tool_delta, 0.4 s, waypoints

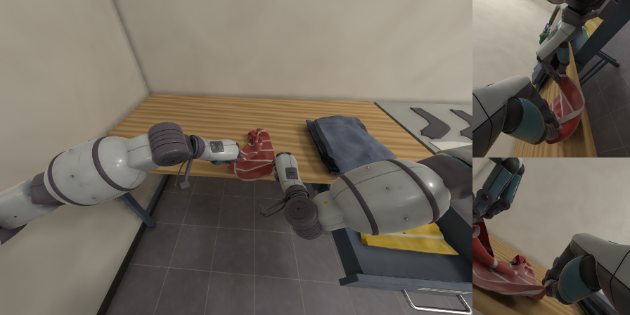R 161 460 416, 3 69 73, 3 -73 69, 0, tips 19 53 153, 32 63 155, 7 62 153. L -32 423 409, 6 85 52, -96 19 -21, 0, tips 19 -52 154, 29 -64 155, 5 -64 155. Base. Head 5 45. Camera 1328, 0 71 71, 100 0 0

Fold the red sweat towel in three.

R499506497503500500500t506530487i496478490m500493497 L496499498501503496500t506467486i499522490m501510494 B500500500
